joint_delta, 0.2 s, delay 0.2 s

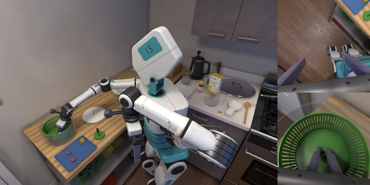R joints 88 20 -100 53 -111 64 61, 726 -226 32, 46 -17 -87, -34 -94 1, 23. L joints 1 130 42 117 -35 101 -132, 265 262 341, 0 0 -100, 0 -100 0, 128. Torso joints 376. Base. Camera 335 687 919, -19 -80 -57, -97 24 -2

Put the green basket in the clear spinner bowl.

R499499499498500500499520 L499500500499500500499500
